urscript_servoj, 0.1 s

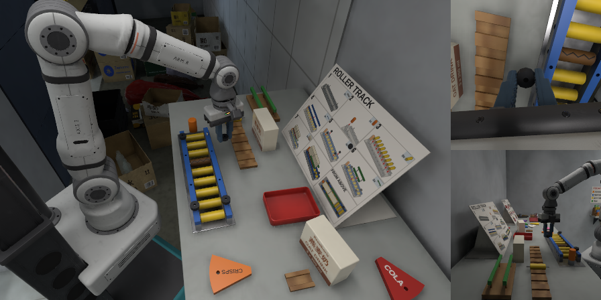R joints 32 3 118 0 58 -94, 398 -207 104, 1 0 -100, -88 47 -1, 23. Torso joints 360. Base. Camera -152 -588 683, 60 41 -69, 56 -83 -1
servoj([0.5528, 0.0532, 2.0651, 0.0066, 1.0157, -1.6365])
rq_move(202)
set_torso([0.360])
set_base([0.000, 0.000, 0.0000])

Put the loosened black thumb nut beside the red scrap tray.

servoj([0.6442, 0.0889, 2.0404, 0.0033, 1.0029, -1.2812])
rq_move(223)
set_base([0.000, 0.000, 0.0005])
